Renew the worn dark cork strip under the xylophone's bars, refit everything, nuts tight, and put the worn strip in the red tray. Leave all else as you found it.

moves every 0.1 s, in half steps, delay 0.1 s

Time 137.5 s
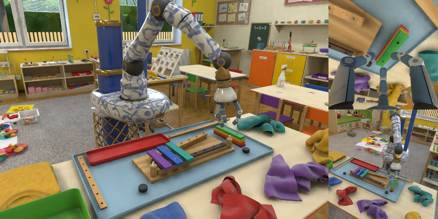C520 R560593470515599492581493558042t500471646i525514647m475515646e490484502

R411500423503502508500
R410502422504502509500
R409502424504502509500
R410504425503502511500
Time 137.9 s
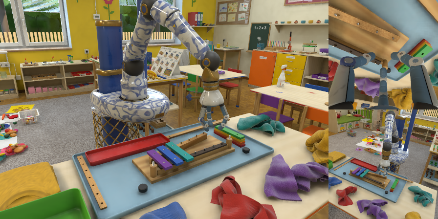C520 R540592454509600495583495556042t500471646i525514647m475515646e481484496

R411504423503502511500
R414506427504502509500
R423512436504502506500
R435518447502502505500
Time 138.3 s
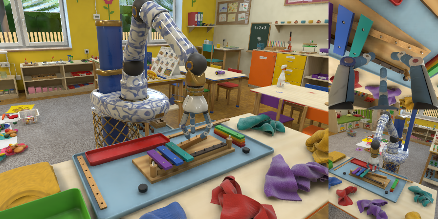C520 R522593438502600499583499555042t500471646i525514647m475515646e474488489

R458526463500500504500
R478528482500500504500
R492520494
hold
